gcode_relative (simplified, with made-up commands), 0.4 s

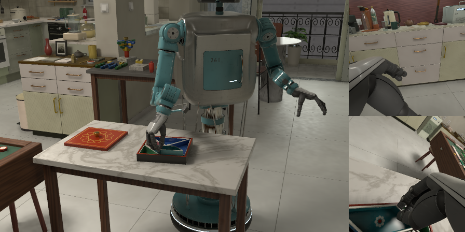R 445 -387 58, -2 11 -99, 43 -89 -11, 0, tips 15 39 123, 24 53 125, 6 52 125. L 350 359 107, 61 -10 -78, -31 -94 -13, 96, tips 15 12 123, 21 -106 124, 4 -106 125. Base. Camera 1835 -655 668, -92 22 -32, 24 97 -1

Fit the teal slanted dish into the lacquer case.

T1 G91 G1 X-0.2 Y-0.2 Z-7.6
